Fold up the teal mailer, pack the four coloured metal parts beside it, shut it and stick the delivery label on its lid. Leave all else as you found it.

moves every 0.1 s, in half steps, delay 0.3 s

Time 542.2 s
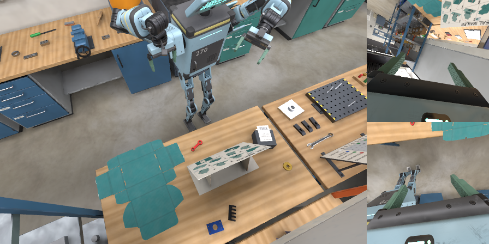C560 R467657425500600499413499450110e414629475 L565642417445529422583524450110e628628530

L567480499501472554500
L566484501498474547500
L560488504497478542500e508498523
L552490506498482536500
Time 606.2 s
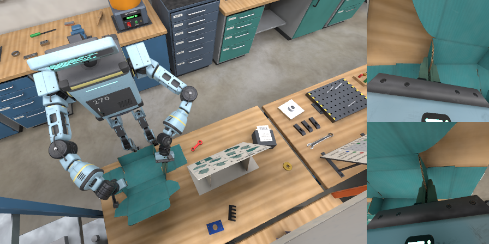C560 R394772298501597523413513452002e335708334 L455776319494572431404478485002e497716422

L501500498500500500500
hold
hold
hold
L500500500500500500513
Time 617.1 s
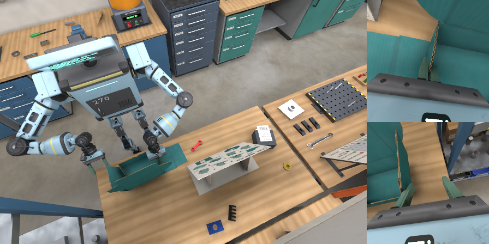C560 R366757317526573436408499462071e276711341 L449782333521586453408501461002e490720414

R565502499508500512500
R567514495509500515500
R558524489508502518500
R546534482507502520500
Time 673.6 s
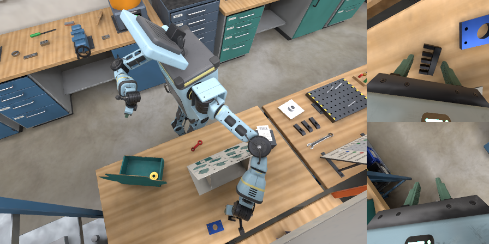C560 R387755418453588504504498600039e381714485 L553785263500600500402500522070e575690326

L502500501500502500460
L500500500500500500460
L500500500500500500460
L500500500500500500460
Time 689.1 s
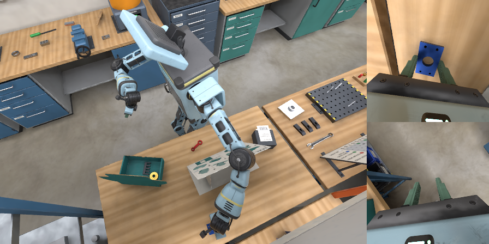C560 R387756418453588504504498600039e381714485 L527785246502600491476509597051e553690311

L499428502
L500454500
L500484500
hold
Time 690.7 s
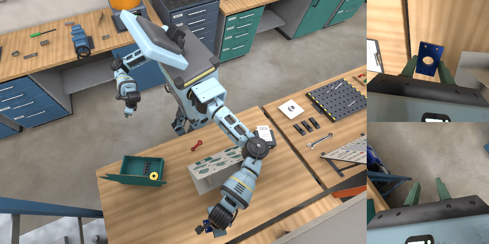C560 R387756418453588504504497600039e381714485 L519737250497599488481511598051e567685319

L464412533498502508500
L458424546498500512500
L452436561499498515500
L445442573501498516500
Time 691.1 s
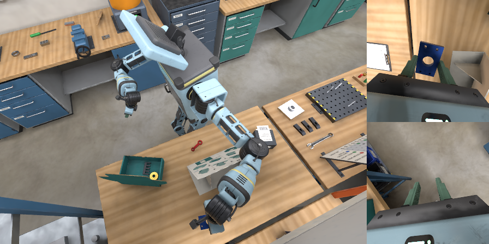C560 R387755418453588504504497600039e381714484 L513715254493599485484513598051e565685318

L445446577501498516500
L443448578501498519500
L443448578501498519500
L442446580500498518500e485500490
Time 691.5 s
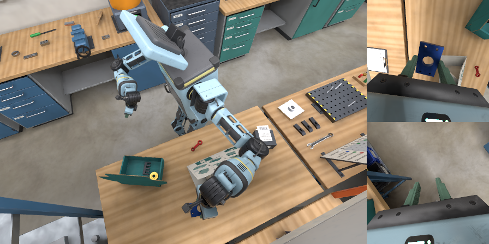C560 R387755418453588504504497600039e381714484 L503700266483597484482513597051e565685318

L444446579501498516500e477502483
L445446577502498517500
L443446578501498519500
L443448578500498518500
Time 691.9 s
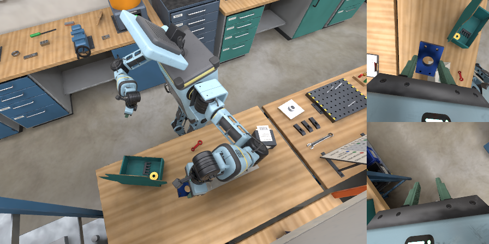C560 R388756418453588504504497600039e381714484 L491688284470594482478511597051e563684317

L442446580500498518500
L443448578501500516500
L442468567501500514500
L442492553501500512500
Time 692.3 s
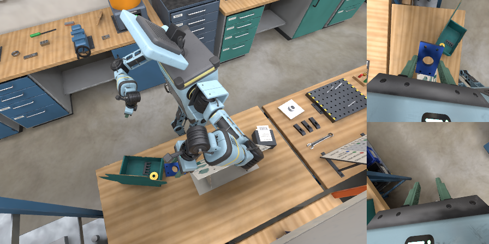C560 R388756418453588504504497600039e381714484 L479676301459589481475509596051e556682313

L443526535498504499500
L443556522497508489500
L443576513497508485500
L444584507495508484500
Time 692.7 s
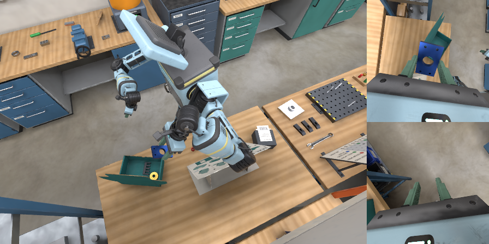C560 R387756418453588504504497600039e381714485 L466669316450584481473506596051e546677309

L444588504495510484500
L444588504497508485500e457504491
L444588504496508482500
L444588504495508484500
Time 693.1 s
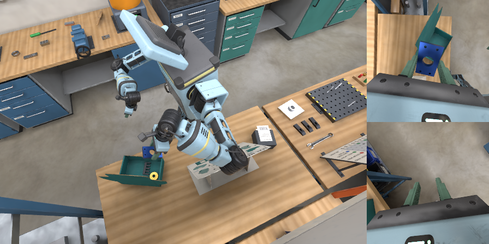C560 R387756418453588504504497600039e381714484 L454685319458589481480511597051e538678306

L444590504495508484500
L444588504495508484500
L444586504495508484500
L444586504497508485500e428518503
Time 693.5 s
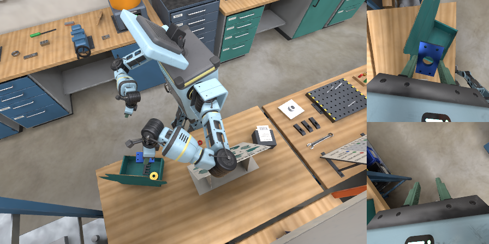C560 R387756418453588504504497600039e381713485 L441705320469593481488516598051e526680304

L444586504497508485500
L444586504495508484500
L444586504495508484500
L444586502495510484500
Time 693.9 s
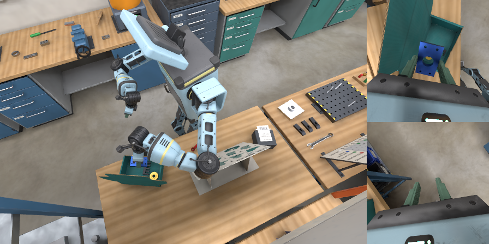C560 R387756418453588504504497600039e381714485 L429724321480596480496520598051e511684304

L443586501495510484500
L446578503496508486500e426526529
L468548501498504492500e456512520
L489514499
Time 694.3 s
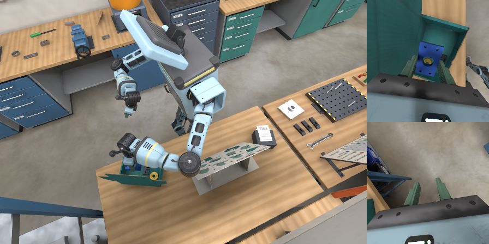C560 R387755418453588504504497600039e381714485 L416744322491597477506523597051e493691307

L501496498500500500500
hold
L500506500
L495536497500498500500
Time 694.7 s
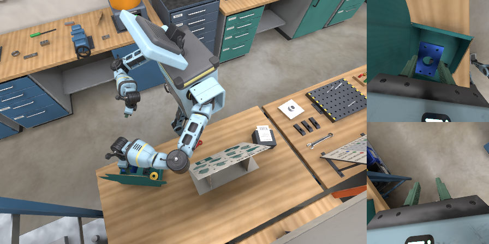C560 R387755418453588504504498600039e381713485 L408755323497597476511524596051e483695311

L494570494500496500500
L493582492
L493574492
L495564493
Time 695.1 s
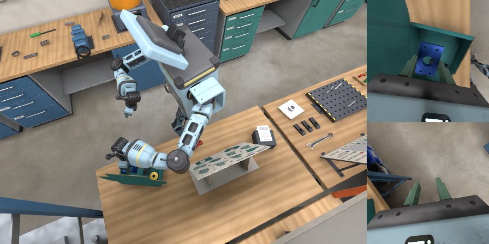C560 R387755418453588504504498600039e381713485 L408758323498597476511524596051e483696312

L497552496
L499540497
L499530497499500502512e494508503
L498516499
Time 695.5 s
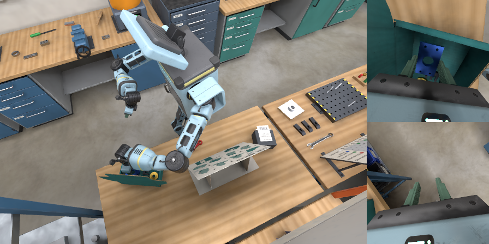C560 R387756418453588504504497600039e381714485 L407775321498597476509524597051e481704314

L500504500500500500500
L500500500
L500500500
hold
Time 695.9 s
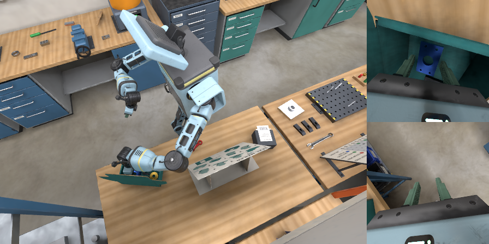C560 R387756418453588504504497600039e381714484 L406782321497597476509524597063e480707315

L502494501
L501468503
L503440504
L506424506
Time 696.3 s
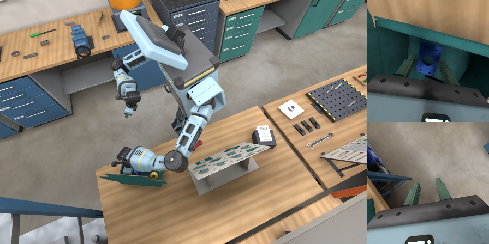C560 R387756418453588504504498600039e381714484 L406782321498597476509524597063e480707315

L507418508
L507414508
L512418507e513458489
L543450509505502498500
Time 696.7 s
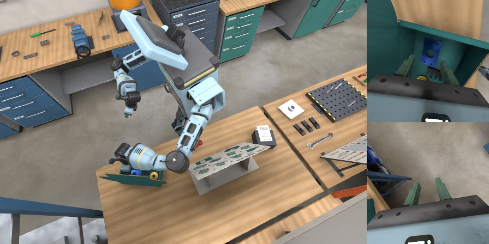C560 R387755418453588504504498600039e381714484 L407768322497597476509524597063e482702313

L572482513508506498500
L589498516511508497500
L588494517513506498500
L590496518513506498500
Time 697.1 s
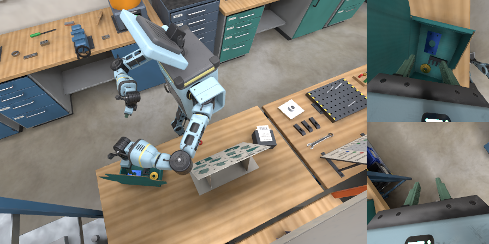C560 R387756418453588504504498600039e381713485 L414754324498597478511522597063e487695310

L587498519511508497500
L588496517511508497500
L582494516510506498500e578484494
L553498512507504499500
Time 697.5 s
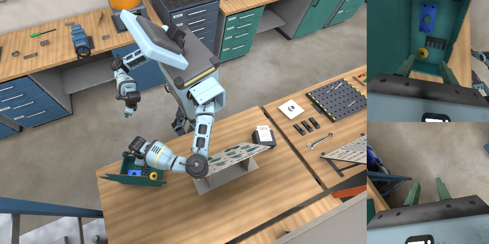C560 R387756418453588504504498600039e381714485 L434754327498599486517514598063e504694305

L516500504
hold
L498500499501500498500
hold
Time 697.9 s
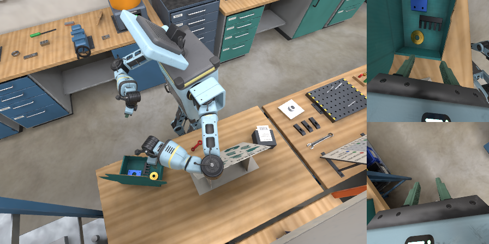C560 R388755418453588504504497600039e381714485 L448753330498600492521509597063e519692303

B500500501
B501498505
B503495514
L497500501 B505491524
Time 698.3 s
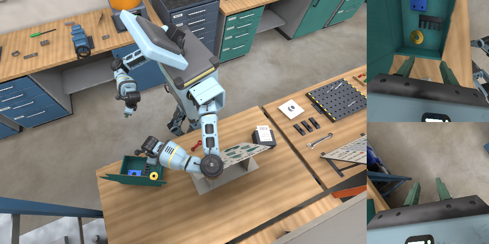C560 R387755418453588504504498600039e381714485 L448753330499600492521508597063e520692303

B507487533
B509484542
B511481551
B513478558
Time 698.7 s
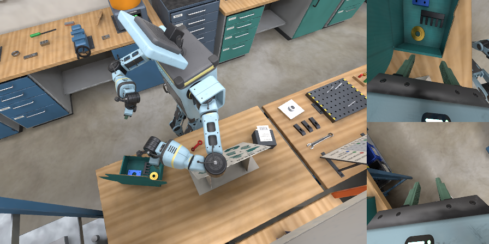C560 R386755414453588502499497600039e377714481 L451753329499600492516508598063e523692306

B514476564
B515475569
B516473574
B517472577
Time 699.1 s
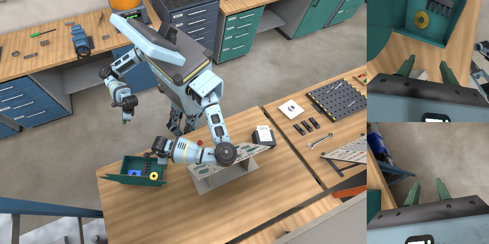C560 R384755403453588494482497598039e364714468 L461753330500600492499508600063e535692317

B518471579
B518470580
B517471578
B517472575
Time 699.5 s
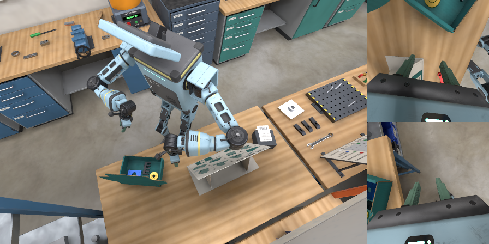C560 R384755386456588483460497592039e350714446 L476753333502600492477508597063e550692337

B516474572
B515475570
B514476564
B513479557
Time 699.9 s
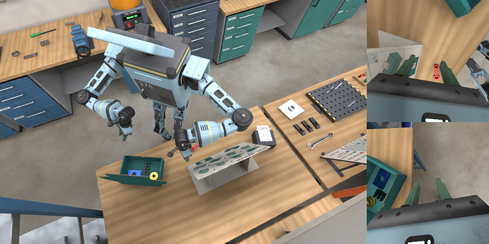C560 R387755369461588473440497580039e340714420 L489753340504600493454508589063e561692361

B511482549
B509485541
B506488532
B504491523
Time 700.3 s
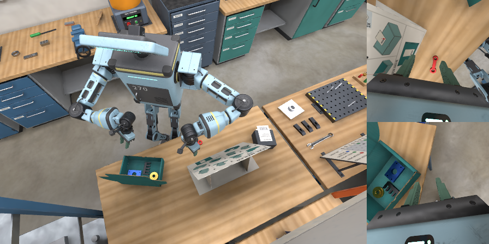C560 R393756357467588467426498567039e338714396 L499753347505600494438508578063e565692383

B502495513
hold
hold
L517522524502502502497 B500500500
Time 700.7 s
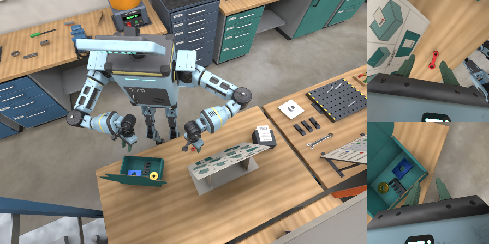C560 R396756351470588464420497560039e338714384 L503753351506600494432508573063e566692394

L528544551504504504495
L533552561505504506500
L535552558505504506497
L535552560505504506500
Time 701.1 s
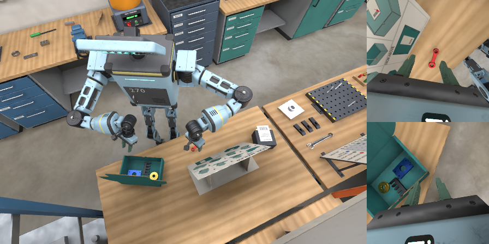C560 R397756351470588464420497560039e338714383 L506756355505600496432506573058e567692397

L530546555505502506500
L520528534
L507510511
hold
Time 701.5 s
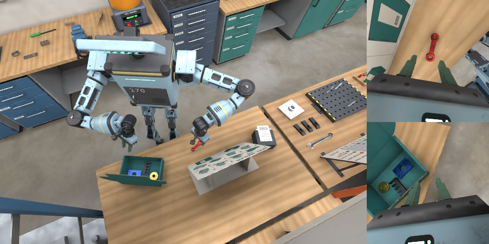C560 R397756351470588464420498560039e338714383 L513768368501600499434501575055e573693410

hold
L481524490500502500500
L464546482
L468554484500502500500
